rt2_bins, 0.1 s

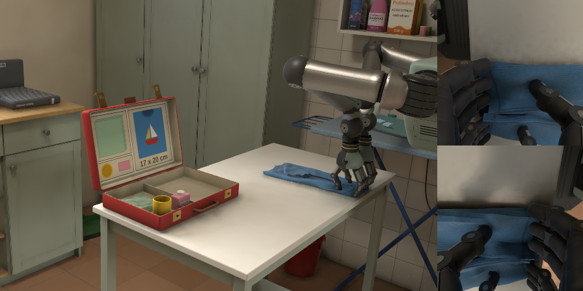R 317 -45 22, -3 7 -100, -100 -5 3, 42, tips 0 -30 145, 23 28 147, 0 30 147, -23 29 146. L 315 46 22, -4 -7 -100, 100 6 -5, 42, tips 0 30 145, 23 -29 146, 0 -29 147, -23 -29 147. Base. Camera -353 1699 662, 58 -76 -28, -78 -62 6

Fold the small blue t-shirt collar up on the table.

0 128 128 128 128 128 128 171 128 128 128 128 128 128 128 127 127 128 128 128 128 128 128 128 128 128 169 128 128 128 128 128 128 128 128 128 128 128 128 128 128 128
